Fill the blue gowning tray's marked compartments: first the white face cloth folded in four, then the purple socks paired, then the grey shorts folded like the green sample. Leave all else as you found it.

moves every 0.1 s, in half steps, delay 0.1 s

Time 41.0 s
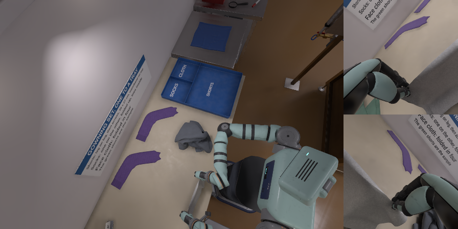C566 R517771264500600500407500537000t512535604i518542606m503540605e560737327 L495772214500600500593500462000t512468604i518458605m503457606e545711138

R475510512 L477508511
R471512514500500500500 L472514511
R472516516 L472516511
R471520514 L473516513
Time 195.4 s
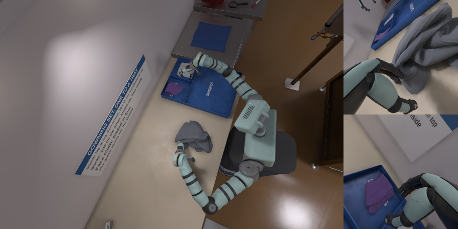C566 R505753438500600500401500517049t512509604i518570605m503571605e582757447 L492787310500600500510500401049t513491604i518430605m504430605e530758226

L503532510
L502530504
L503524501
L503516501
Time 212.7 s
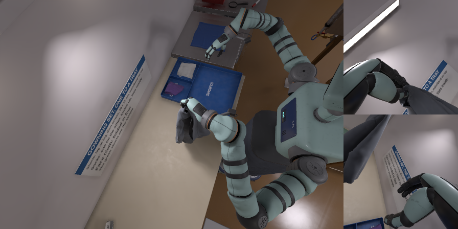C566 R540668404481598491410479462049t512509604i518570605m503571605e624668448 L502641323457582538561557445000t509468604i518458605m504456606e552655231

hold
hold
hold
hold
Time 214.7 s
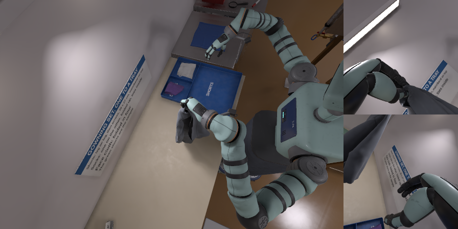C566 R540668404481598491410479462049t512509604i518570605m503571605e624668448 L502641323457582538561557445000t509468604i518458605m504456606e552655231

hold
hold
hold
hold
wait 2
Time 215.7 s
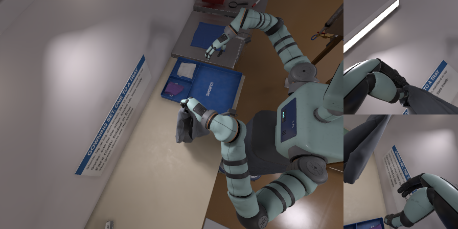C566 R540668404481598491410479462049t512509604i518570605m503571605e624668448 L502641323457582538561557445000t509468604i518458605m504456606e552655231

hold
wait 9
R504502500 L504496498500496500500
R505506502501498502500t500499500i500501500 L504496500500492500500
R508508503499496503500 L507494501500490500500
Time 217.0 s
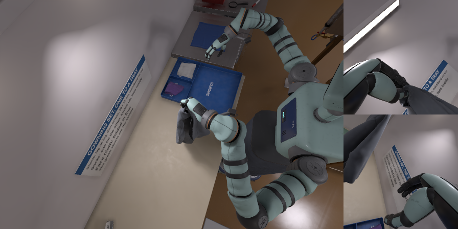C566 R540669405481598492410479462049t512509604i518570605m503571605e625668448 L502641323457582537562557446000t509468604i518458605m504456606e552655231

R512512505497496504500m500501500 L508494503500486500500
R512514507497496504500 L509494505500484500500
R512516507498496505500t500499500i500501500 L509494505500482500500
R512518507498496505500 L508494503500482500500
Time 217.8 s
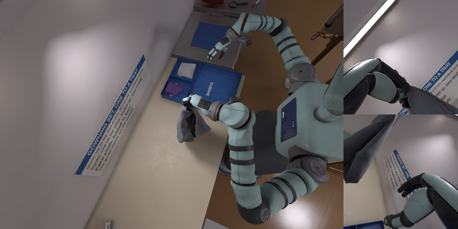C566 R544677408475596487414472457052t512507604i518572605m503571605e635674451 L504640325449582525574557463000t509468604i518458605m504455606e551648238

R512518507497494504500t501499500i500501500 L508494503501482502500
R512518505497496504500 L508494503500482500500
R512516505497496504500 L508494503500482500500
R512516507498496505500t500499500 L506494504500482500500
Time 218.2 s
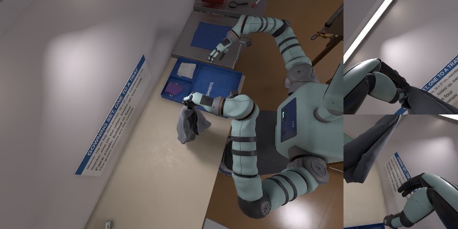C566 R546681410473595484417468454053t513507604i518572605m503572605e640677452 L505640326446582518578557474000t509468604i518458605m504455606e551644242

R512518507498496505500m500501500 L505494502500482500500
R513518505499494503500 L508494503500482500500
R513516505499494503500t500499500i500501500 L508494503500482500500
R512516505497496504500 L506494504500482500500
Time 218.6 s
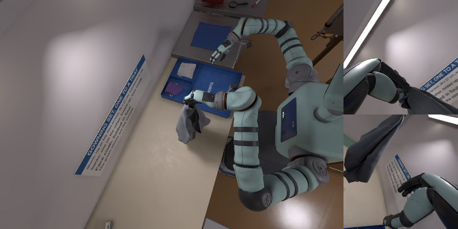C566 R548686412470594481420465452054t513506604i518572605m503573605e645679452 L505639327444582511581557484000t508468604i518459605m504455606e552641248

R512518505497496504500t500499500m500501500 L505494502500482500500
R512518505497496504500 L507494501500482500500m500517490
R512518505498496505500t500499500i500501500 L507494501500482500500
R512518505498494505500 L508494503500482500500
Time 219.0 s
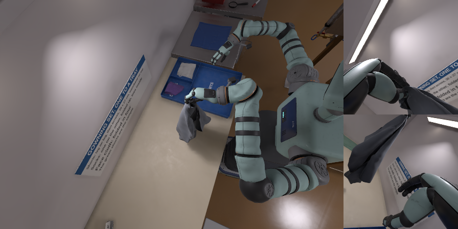C566 R550690414468592478422461450056t513505604i518573605m503574605e649683452 L506639328443582503582557496000t508468604i518459605m504455606e553637254

R512516505497494504500t500499500m500501500 L505494502501482502500
R512516505497496504500 L505494502501482502500
R512518505497496504500 L505494502500482500500
R512518505499496503500 L508494503500482500500
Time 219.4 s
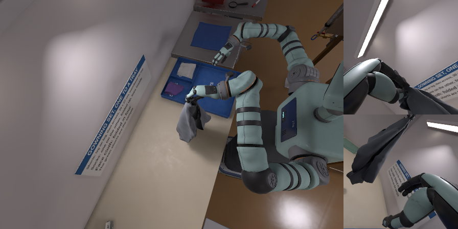C566 R552695415466590475426457448057t513505604i518574605m503574605e652689452 L507639329443582495582557507000t508468604i518459605m504455606e555633260

R512516505499496503500t500499500i500501500 L508494503500482500500
R513516505497494504500 L505494502500482500500
R512518505498494505500m500501500 L507494501500482500500m500517490
R512516505498496505500 L507494501500482500500
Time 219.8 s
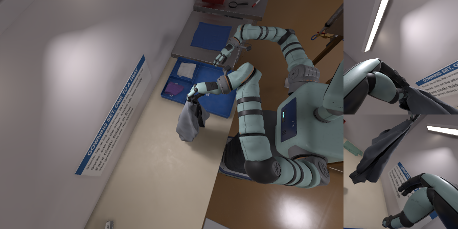C566 R555699417464589472429454446058t513504605i518575605m503574605e654694451 L507638330445582487580557518000t508468604i518459605m504455606e558629267

R513516505497496504500t500499500i500501500 L505494502500484500500t511459474
R511516504499496503500 L506494504500484500500
R508514503499496503500 L507494501501486502500
R508510503499496503500 L506494499501488502500
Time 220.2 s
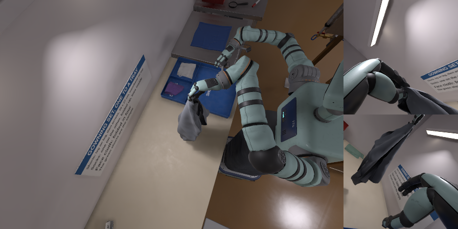C566 R557704419462587470432451445060t513503605i518575605m503575605e656700450 L508638331447582480577557528000t506468604i518460605m504455606e561626273

R507506501499498503500 L504494498500492500500i497524484
L503494496500496500500
hold
hold
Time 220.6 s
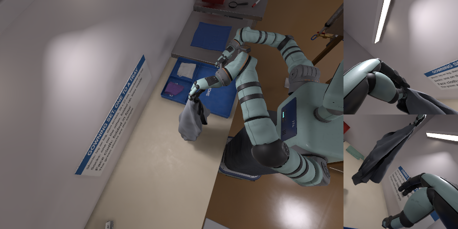C566 R557705420461587468434450444060t513503605i518575605m503575605e657701450 L509638331447582477575557532000t506468604i518460604m504454606e562625275

hold
hold
hold
hold
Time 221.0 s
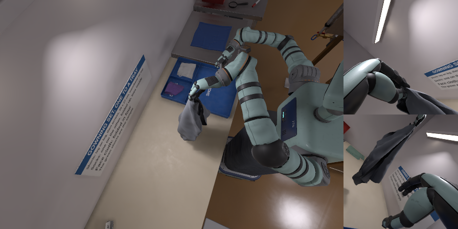C566 R557705420461587468434450444060t513503605i518575605m503575605e657701450 L508638331447582478575557532000t506468604i518461604m504454606e562625275

hold
hold
hold
hold
hold
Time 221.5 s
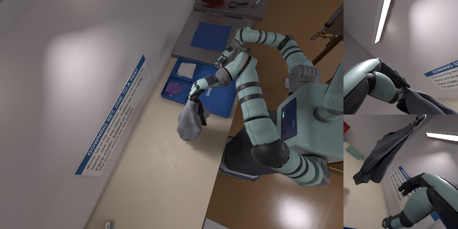C566 R557705420461587468434450444060t513503605i518575605m503575605e657701450 L509638331447582478575557532000t506468604i518461604m504454606e562625275

hold
R502498495 L504498494
hold
R502496495
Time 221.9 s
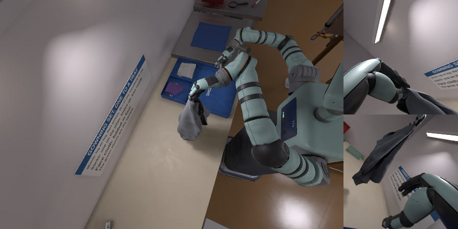C566 R557705419461587468434450444060t513503605i518575605m503575605e657701450 L509638331447582478575557532000t506468604i518461604m504454606e562625274

hold
R503496496
hold
hold
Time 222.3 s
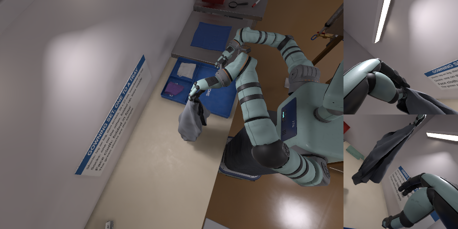C566 R557705419461587468434450444060t513503605i518575605m503575605e657701450 L509638331447582478575557532000t506468604i518461604m504454606e562625274

hold
hold
hold
hold
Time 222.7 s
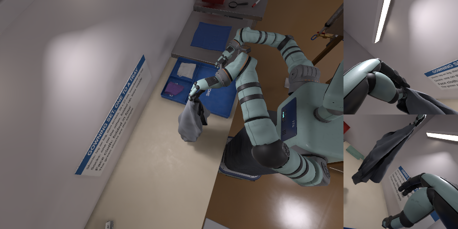C566 R557705419461587468434450444060t513503605i518575605m503575605e657701450 L509638331447582478575557532000t506468604i518461604m504454606e562625274

hold
hold
hold
hold
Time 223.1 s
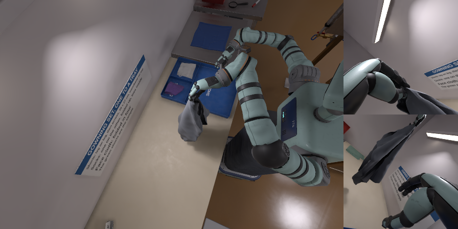C566 R557705419461587468434450444060t513503605i518575605m503575605e657701450 L509638331447582478575557532000t506468604i518461604m504454606e562625274

hold
hold
hold
hold
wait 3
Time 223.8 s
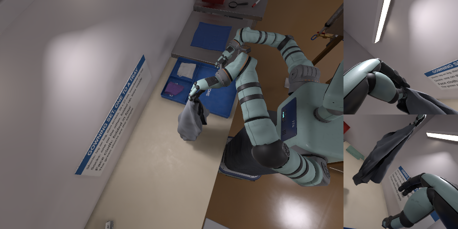C566 R557705419461587468434450444060t513503605i518575605m503575605e657701450 L509638331447582478575557532000t506468604i518461604m504454606e562625274

hold
hold
hold
hold
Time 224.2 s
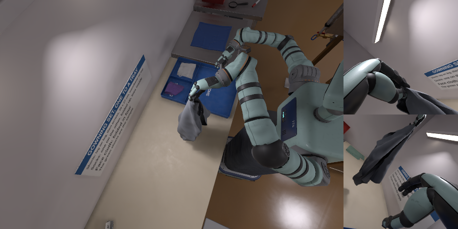C566 R557705419461587468434450444060t513503605i518575605m503575605e657701450 L509638331447582478575557532000t506468604i518461604m504454606e562625274

hold
hold
hold
hold
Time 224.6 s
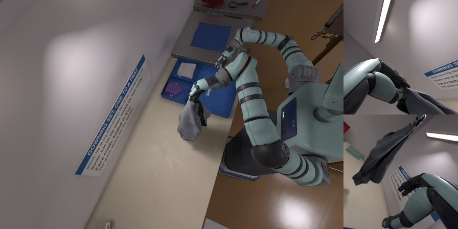C566 R557705419461587468434450444060t513503605i518575605m503575605e657701450 L509638331447582478575557532000t506468604i518461604m504454606e562625274

hold
hold
hold
hold
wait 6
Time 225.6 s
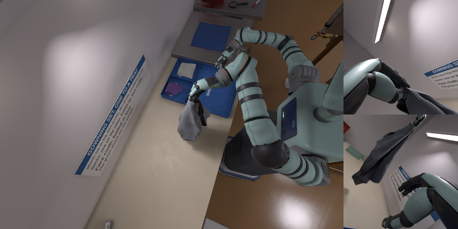C566 R557705419461587468434450444060t513503605i518575605m503575605e657701450 L509638331447582478575557532000t506468604i518461604m504454606e562625274

hold
hold
hold
hold
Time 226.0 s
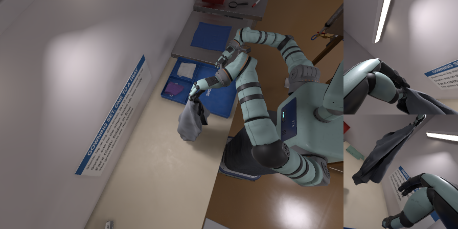C566 R557705419461587468434450444060t513503605i518575605m503575605e657701450 L509638331447582478575557532000t506468604i518461604m504454606e562625274

hold
hold
hold
hold
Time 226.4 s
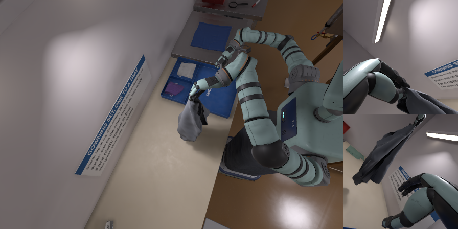C566 R557705419461587468434450444060t513503605i518575605m503575605e657701450 L509638331447582478575557532000t506468604i518461604m504454606e562625274

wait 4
Rt500501500m500499500
R501496493498502501500i500499500 L502498495502496499500e507494505
R498496487494506501500 L501498493501494497500e512490510
R496496482492508502500 L500498491501492497500e512490512
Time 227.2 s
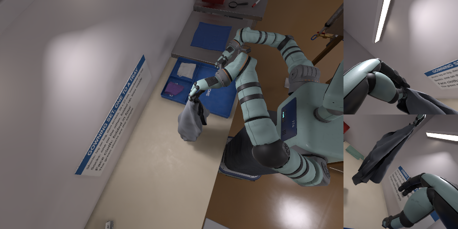C566 R557705419461586468433449446059t513504605i518575605m503575605e657702449 L508638331448582477575557534000t506468604i518461604m504454606e564624275

R493496477492510502500 L497500490503490496500e511492514
R490494474490514503500 L497502490505488496500e511492517
R490494471488514503500 L497504488505486496500e511494519
R491494469486514503500e504494500 L494502487505484496500e510496522
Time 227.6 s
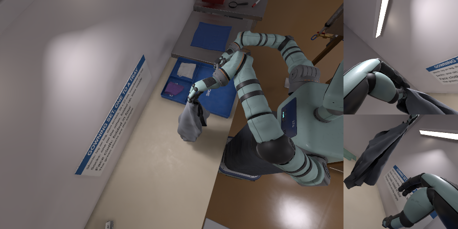C566 R554705414457583465429445456058t513504605i518575605m503574605e658702449 L507640329453584474574554541000t506468604i518461604m504454606e566622278

R490496469486516503500 L495502489503484496500e510498522
R490496471488516503500 L497502488503486496500e510496522
R491494469488514503500 L497504490505486496500e510498522
R491494467488514503500 L496502491505486496500e510500524
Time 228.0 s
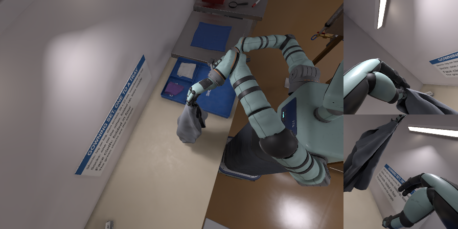C566 R552704408451579463426440470058t513504605i518575605m503574605e658699450 L506641327459587471570550551000t505468604i518461604m504454606e569621282

R491494467488516503500 L496502491505486496500e508502525
R492494466488514503500 L497502490505486496500
R491494464486512503500 L497502490503486496500
R491496464486514503500 L496504491503484496500
